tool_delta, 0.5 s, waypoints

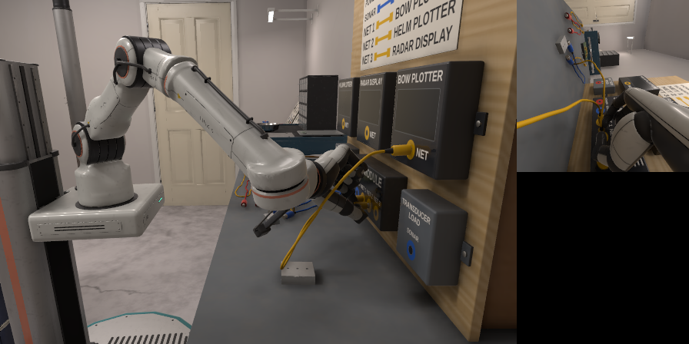R 217 238 669, 79 56 23, -2 -36 93, 1, tips 26 50 154, 27 81 155, 9 64 89, -14 62 79, -31 60 72. Base. Camera 1175, 0 23 97, 100 1 0

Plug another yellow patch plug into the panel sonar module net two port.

R492500510500500500499t501519491i503483491m500500500r499501499l501500500 B500500500
